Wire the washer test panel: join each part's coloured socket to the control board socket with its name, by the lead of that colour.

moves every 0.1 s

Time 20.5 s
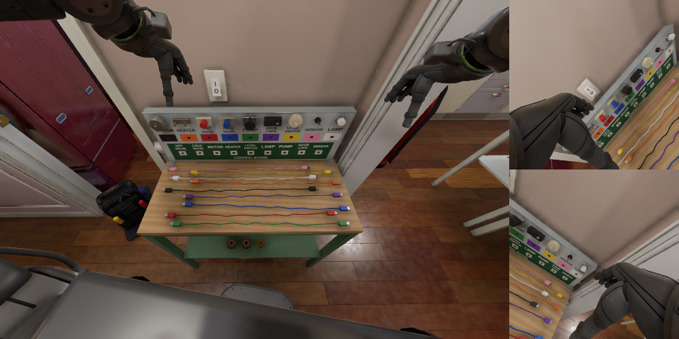C551 R581549331500600500515500599081t513490603i518589604m503590605r489590602l476588586e615503241 L460543340500600500485500401081t513510603i518411604m503410605r489410602l476412586e399498267 E509551

R500499499 L500499499
Lm500501500
Li498500500m500516499r500509501l500502501
Li497500500m500537488r500536496l502520506
Li496500500m501547468r502554473l505545497
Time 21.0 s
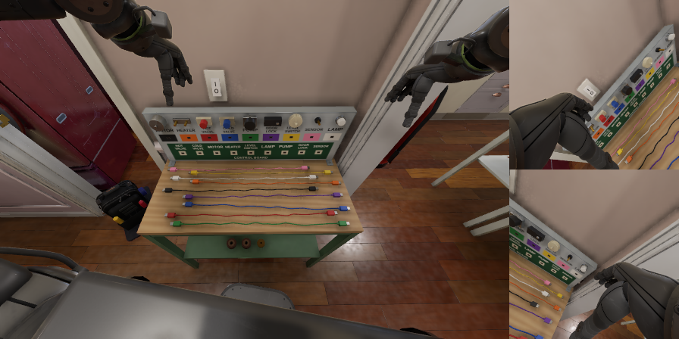C551 R581549331500600500515500599081t513490603i518589604m503590605r489590602l476588586e615503241 L460542341500600500485500401074t513510603i516411604m503437600r489433602l477424590e399498267 E509551

Li497500500m502536463r502545457l506552474
Li498500500m502517472r502522461l504534460
hold
Lm500502494l500500487
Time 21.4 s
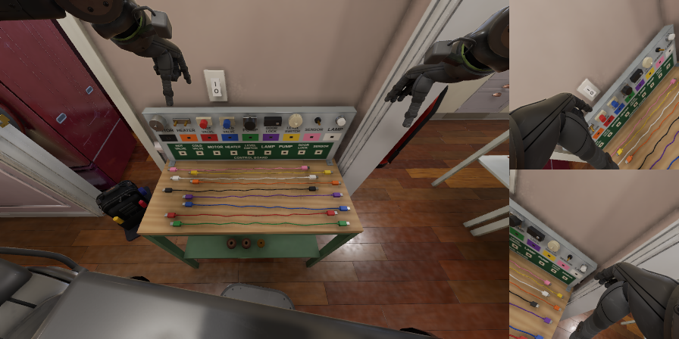C551 R581549331500600500515500599081t513490603i518589604m503590605r489590602l476588586e615503241 L460542341500600500485500401061t513511603i513411604m505463566r491467559l482468553e399498267 E509551

Lm500500496r500500498l501500498
Rm500499500 Lr500500498l500500498
Ri498500500m500484499r500491501l500498501
Ri496500500m500463488r500464495l502480506
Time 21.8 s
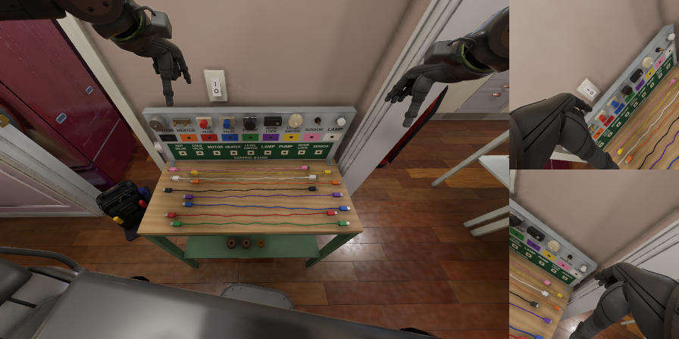C551 R581549331500600500515500599081t513490603i517589604m503580605r489585603l476586587e615503241 L460542341500600500485500401061t513511603i513411604m505463562r491467557l482467551e399498267 E509551

Ri496500500m501452468r502446473l505455497 Lr500499499
Ri497500500m502464463r502456456l506448473
Rm502483472l504466460
Rm501496488 Lr500500499
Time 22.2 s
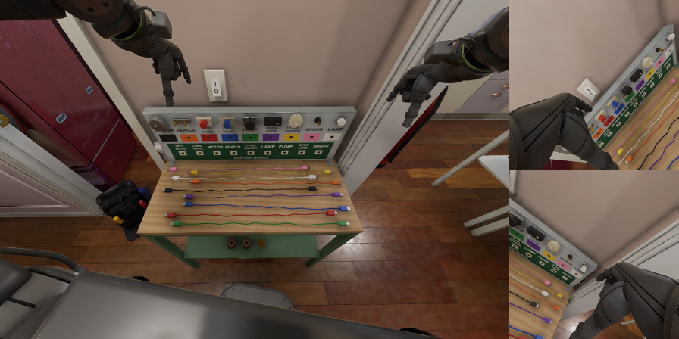C551 R581549331500600500515500599061t513490603i513589604m505537567r491534561l482532559e615503241 L460542341500600500485500401061t513511603i513411604m505463562r491466556l482467551e399498267 E509551

Rm500498494l500500487
Rm500500496r500500498l501500498
R501500498r500500498l500500498
R507502497500500499500
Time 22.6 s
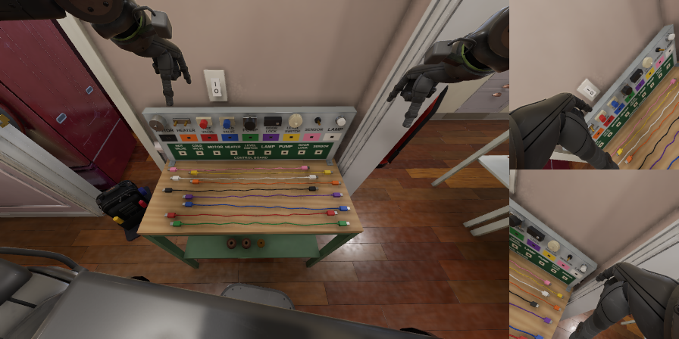C551 R582549331500600500515500599061t513489603i513589604m505537563r491533558l482532551e615503241 L460542341500600500485500401061t513511603i513411604m505463562r492467555l482467551e399498267 E509551

R517505494501500497500r500500498
R530510491501500494500r500500498
R543517486501500491500 L500500498
R553525482501500489500
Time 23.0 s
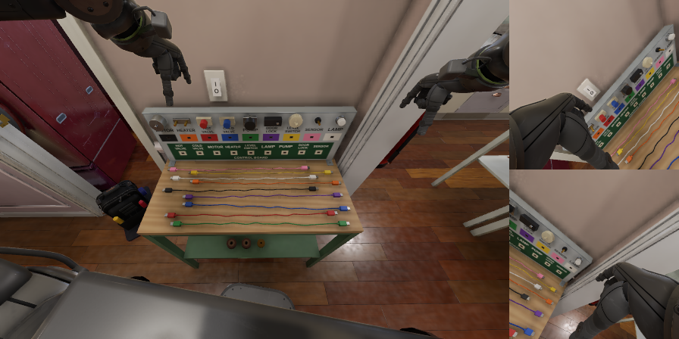C551 R592553328507600501515498599061t513489603i513589604m505537563r491533556l482533550e618506237 L460543340500600500485500401061t513511603i513411604m505463562r492467555l482467551e399498267 E509551

R559533477500499487500
R560542473500498486500
R556552470499496485500
R546561470498493485500
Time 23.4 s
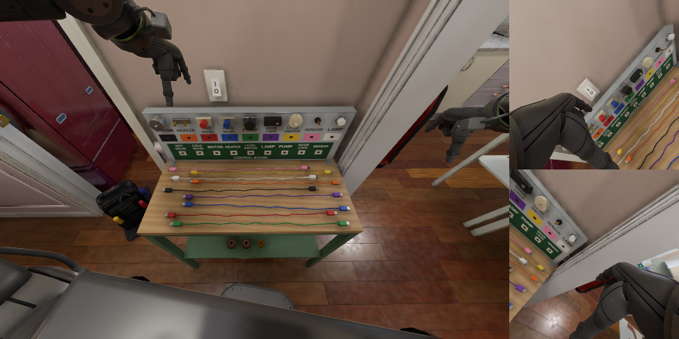C551 R612567319522598502512496599061t513489603i513589604m505537563r491533556l482533550e627521226 L460543341500600500485500401061t513511603i513411604m505463562r492467555l482467551e399498267 E509551

R532567473498490485500
R515568479499488484500
R497564488502487484500e503594487
R478557498505485484500e492598499
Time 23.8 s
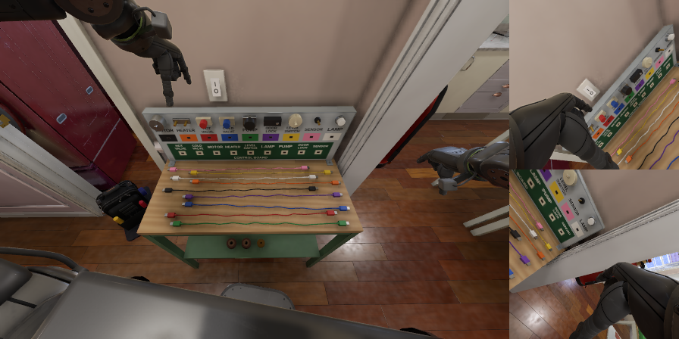C551 R618589314538592506498495600061t513489603i513589604m505537563r491533556l482533550e631549219 L460543341500600500485500401061t513511603i513411604m505463562r492467555l482467551e399498267 E509551

R458545509508484485500e482601511
R441531519511483485500e471599524
R434519529514486486500e459596535
R444515535514492488500e448588539
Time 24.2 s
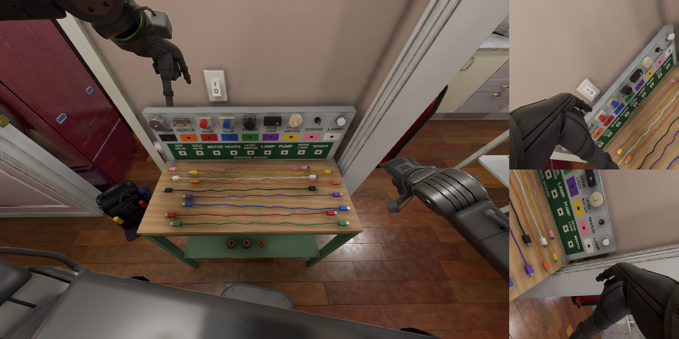C551 R601599321550583524479485596061t513489603i513589604m505537563r491533556l482533550e624582224 L460542341500600500485500401061t513511603i513411604m505463562r492467555l482467551e399498267 E509551

R463523538511502490500e439580536
R480536536506509491500e432571531
R486546531501513491500e427562526
R482549525497513491500e424552523
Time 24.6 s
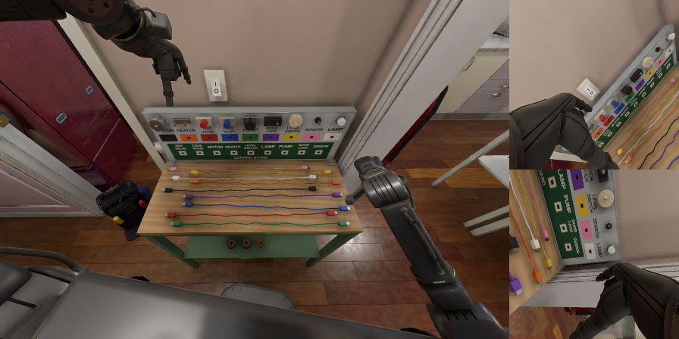C551 R593611333561576524485481597061t513489603i513589604m505537563r491533556l482533550e603607236 L460543340500600500485500401061t513511603i513411604m505463562r492467555l482467551e399498267 E509551

R474547519494511491500e424541520
R467542514492508491500e426531518
R463536510491506491500e431523515
R461529507491504491500e437516513
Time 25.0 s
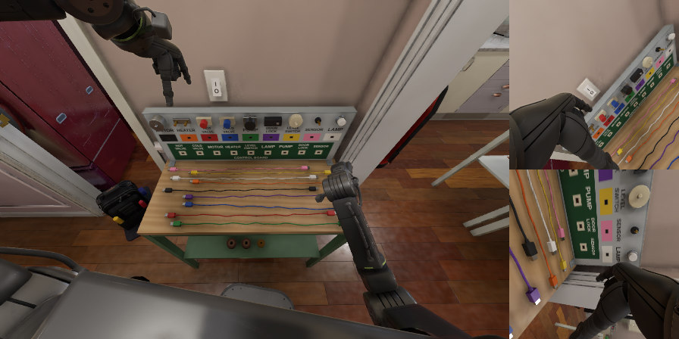C551 R583624338570571512493491599061t513489603i513589604m505537563r491533556l482533550e579619242 L460543340500600500485500401061t513511603i513411604m505463562r492467555l482467551e400498267 E509551

R462522505492503492500e445510511
R466515503493502493500e453505509
R472510502495501495500e463502507
R479506501496500496500e474501505
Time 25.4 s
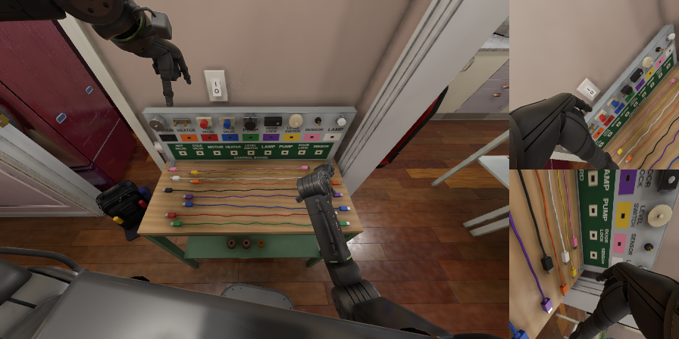C551 R572629339575565505494499600061t513489603i513589604m505537563r491533556l482533550e562622245 L460543340500600500485500401061t513511603i513411604m505463562r492467555l482467551e400498267 E509551

R488503500e484500503
hold
R499500499
hold
hold
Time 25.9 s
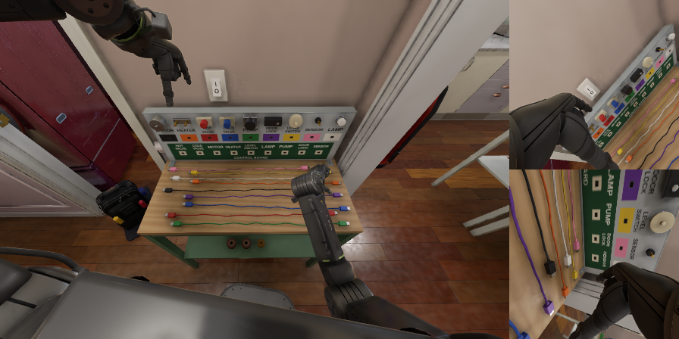C551 R570630339576564504494500600061t513489603i513589604m505537563r491533556l482533550e558622246 L460543340500600500485500401061t513511603i513411604m505463562r492467555l482467551e400498267 E509551

hold
hold
hold
R502499498
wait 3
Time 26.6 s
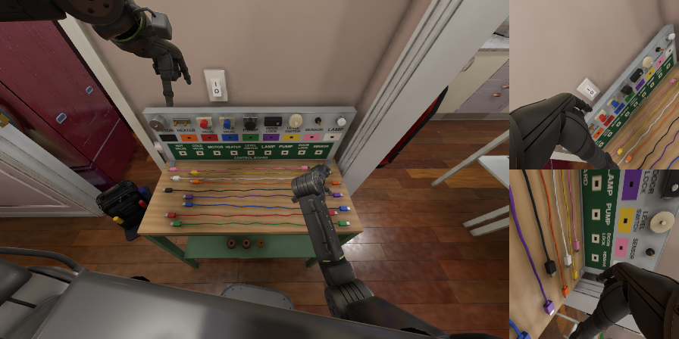C551 R570630339576564504494500600061t513489603i513589604m505537563r491533556l482533550e558622246 L460543340500600500485500401061t513511603i513411604m505463562r492467555l482467551e400498267 E509551

hold
L500499499
L496499501501501500500
L489499504503502500500
L481499507505504501500e484517498
L471500510508505502500e477526496
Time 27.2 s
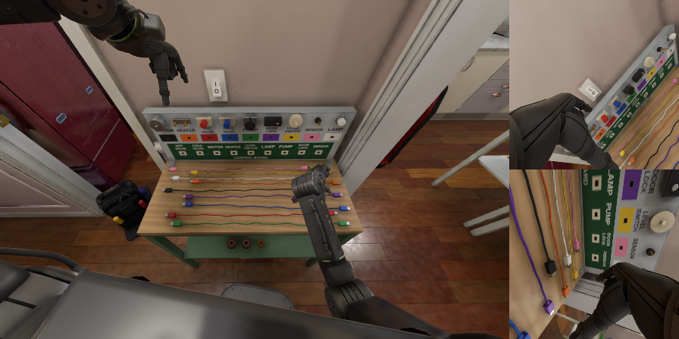C551 R570630339576565504494500600061t513489603i513589604m505537563r491533556l482533550e558622246 L457543342500600502483502401061t513511603i513411604m505463562r492467555l482467551e397500266 E509551

L462502513510506502500e472535495
L454506515512507503500e468543492
L447510516513507505500e466552490
L440517517514507507500e466562488
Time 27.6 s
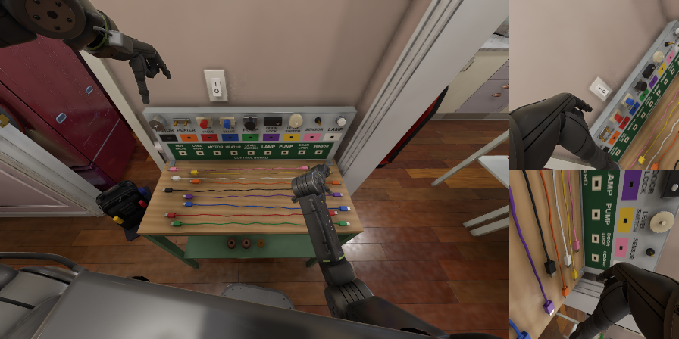C551 R570629339576565504494500600061t513489603i513589604m505537563r491533556l482533550e558622246 L443544348498599515475514404061t513511603i513411604m505463562r492467555l482467551e387514264 E509551

L435524516515506508500e469571486
L433533515516505510500e473580483
L432542512515504512500
L434552509514502514500
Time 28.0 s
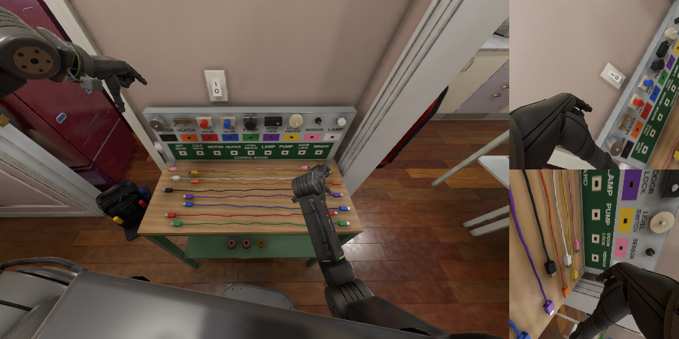C551 R570629339576565504494500600061t513489603i513589604m505537563r491533556l482533550e558622246 L421554354490594532467527410061t513511603i513411604m505463562r492467555l482467551e377539259 E509551

L439562505512501516500
L446570501511500518500e511600477
L454576497508499519500e523599478
L465581493506498519500e535597479
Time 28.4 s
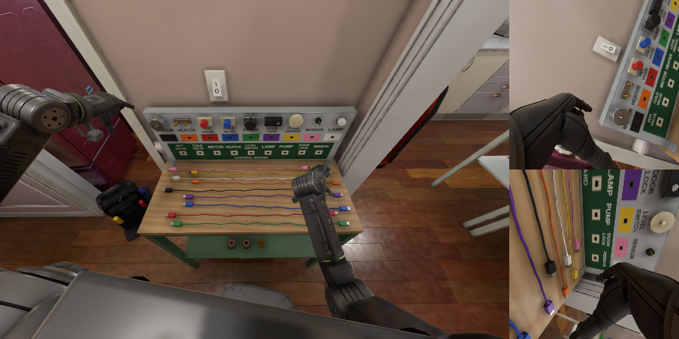C551 R570629339576565504494500600061t513489603i513589604m505537563r491533556l482533550e558622246 L401575356474586544460532414061t513511603i513411604m505463562r492467555l482467551e379572252 E509551

L474581490503497520500e546591480
L479575485501493520500e554583481
L480567480499488519500e561574482
L482561475497484518500e565564483
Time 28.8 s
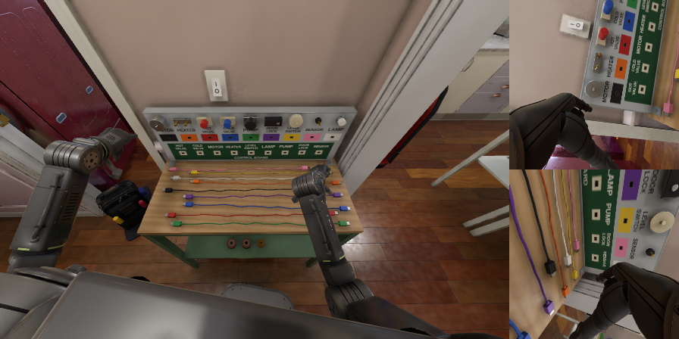C551 R570629339576565504494500600061t513489603i513589604m505537563r491533556l482533550e558622246 L391601352454577544459526412061t513511603i513411604m505463562r492467555l482467551e395601245 E509551

L486555471495483516500e566554485
L491550469493483515500e565545487
L496545469492485513500e562536489
L500539470491486511500e558527491
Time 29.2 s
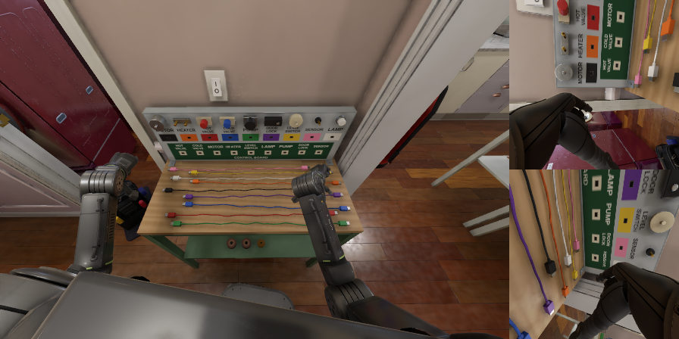C551 R570629339576564504494500600061t513489603i513589604m505537563r491533556l482533550e558622246 L386618342434569529473514405061t513511603i513411604m505463562r492467555l482467551e416617240 E509551

L503532472491489509500e551520493
L505526476491491507500e543514495
L505519481492493505500e533509497
L504513487495495504500e522506499
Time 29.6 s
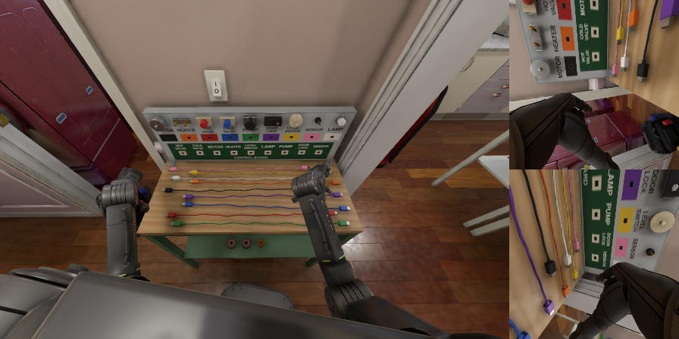C551 R570629339576564504494500600061t513489603i513589604m505537563r491533556l482533550e558622246 L387628334426565515483503402061t513511603i513411604m505463562r492467555l482467551e431622237 E509551

L502506492497497502500e513503499
hold
hold
hold
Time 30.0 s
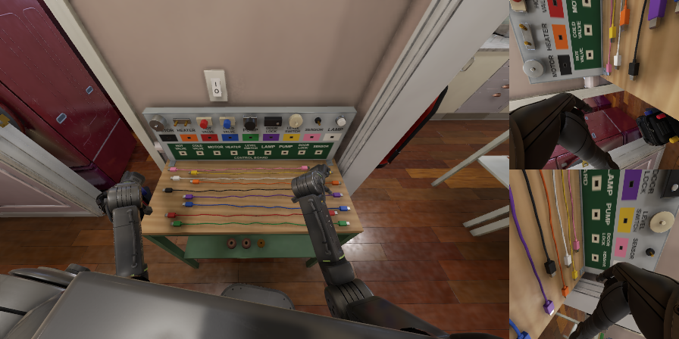C551 R570630339576564504494500600061t513489603i513589604m505537563r491533556l482533550e558622246 L387630332424565511485500401061t513511603i513411604m505463562r492467555l482467551e435623237 E509551

hold
hold
L501499499
L501499498
hold
L501499498
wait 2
E498498
E485490
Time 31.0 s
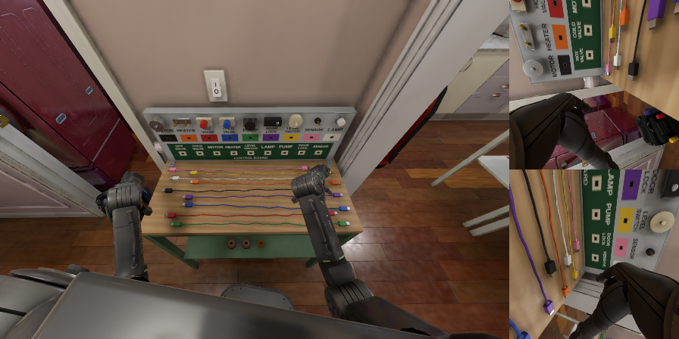C551 R569630339576564505494500600061t513489603i513589604m505537563r491533556l482533550e558622246 L387630331424565511486500401061t513511603i513411604m505463562r492467555l482467551e435623236 E508551

E469479
E461474
E470479
hold
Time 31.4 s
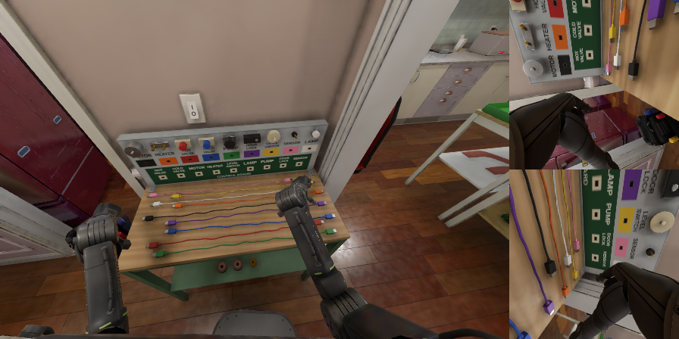C546 R554632346575564515481500598061t513489603i513589604m505537563r491533556l482533550e555624252 L374632313424565501499500400061t513511603i513411604m505463562r492467555l482467551e434626226 E501546

hold
hold
hold
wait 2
B501499501
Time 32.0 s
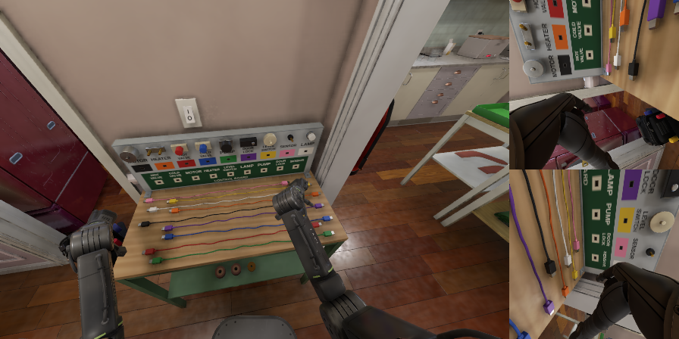C545 R552632346575564516479500598061t513489603i513589604m505537563r491533556l482533550e555624252 L373632312424565500500500400061t513511603i513411604m505463562r492467555l482467551e434626225 E500545

B505492506
B511479515
B519465525
B525455532
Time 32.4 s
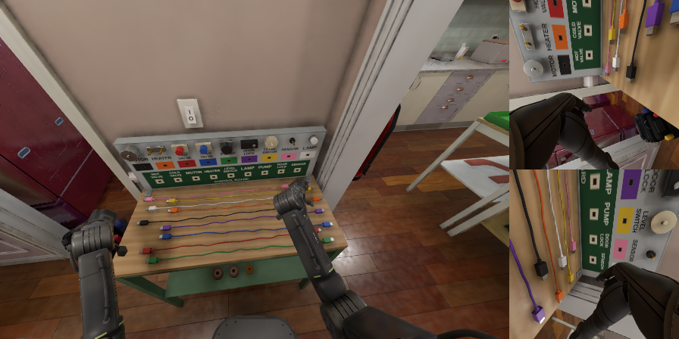C545 R554632347575564516479500598061t513489603i513589604m505537563r491533556l482533550e555624251 L374632312424565500500500400061t513511603i513411604m505463562r492467555l482467551e434626226 E500545

B529450535
B528450535
B525455532
L497500498 B520465526
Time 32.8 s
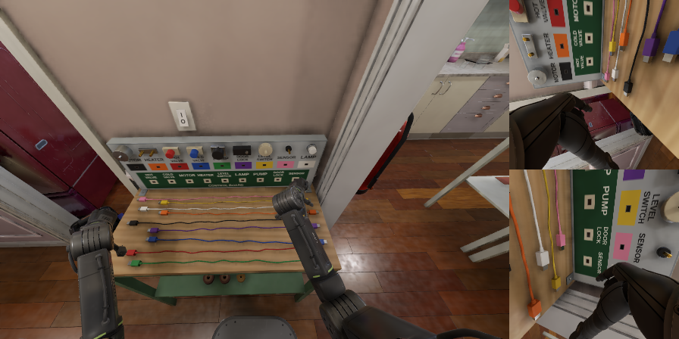C545 R552632346575565516479500598061t513489603i513589604m505537563r491533556l482533550e552624250 L373632311423564500500500400061t513511603i513411604m505463562r492467555l482467551e431626224 E500545

B513478517
hold
hold
hold
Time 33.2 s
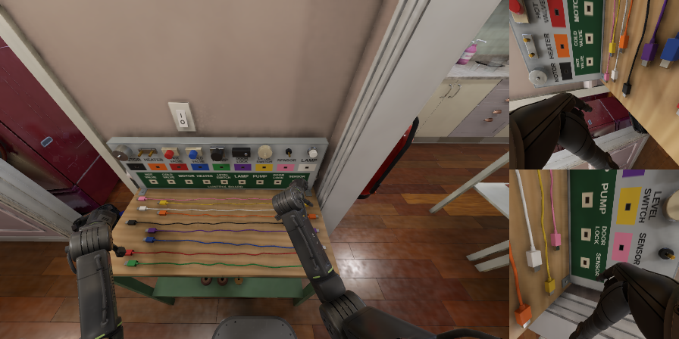C545 R552632346575564516479500598061t513489603i513589604m505537563r491533556l482533550e554624252 L373632311424565500500500400061t513511603i513411604m505463562r492467555l482467551e434626224 E500545

hold
hold
hold
hold
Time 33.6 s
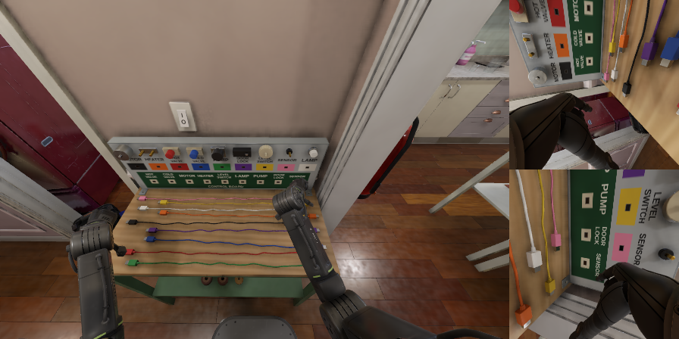C545 R552632346575565516479500598061t513489603i513589604m505537563r491533556l482533550e554624252 L373632312424564500500500400061t513511603i513411604m505463562r492467555l482467551e434626225 E500545

hold
R497501501t500501500i500499500 L500502506t500499500i500501500e493499504
R494505504t500506501i500494501 L501505516t500494501i500506501e487497508
R489509508500501500500t500511501i500489501 L501508528t500489501i500511501e487497519
